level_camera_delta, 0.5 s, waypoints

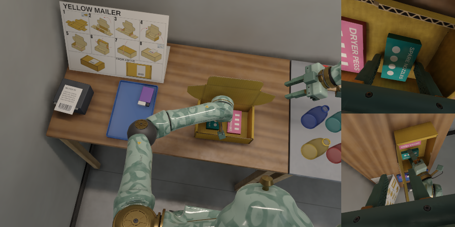R 422 949 455, -61 79 6, -12 -1 -99, 38. L 185 1155 428, 1 98 21, -99 -1 11, 63. Base. Camera 1179, 1 93 36, 100 -1 0

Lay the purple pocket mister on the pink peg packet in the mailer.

R500500500 L439403485500502500505 B500500500
